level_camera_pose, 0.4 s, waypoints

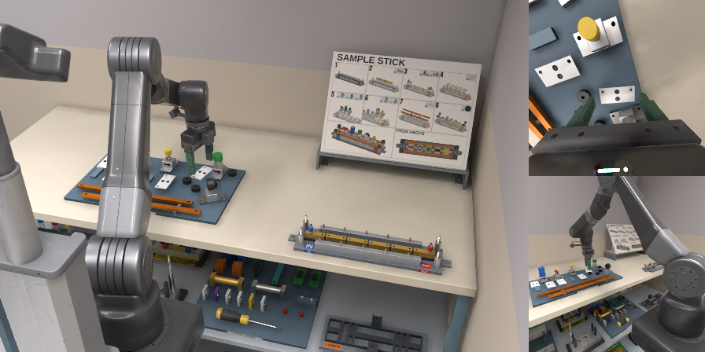R -198 887 1455, 0 100 0, 49 0 87, 80. Base. Camera 933, -1 54 84, 100 1 0
R450722614500600500549500587080 B500500500

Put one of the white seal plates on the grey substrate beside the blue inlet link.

R451728613500600500549500587080
